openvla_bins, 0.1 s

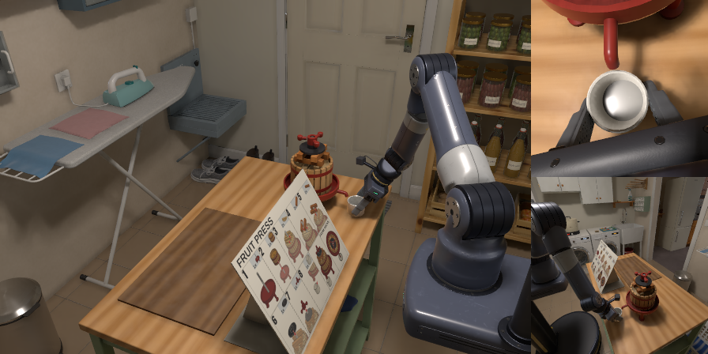R 300 94 1571, -48 69 54, 19 -52 83, 59. Base. Camera 942, -3 -85 -52

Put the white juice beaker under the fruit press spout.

122 127 131 128 128 128 114 128 128 128
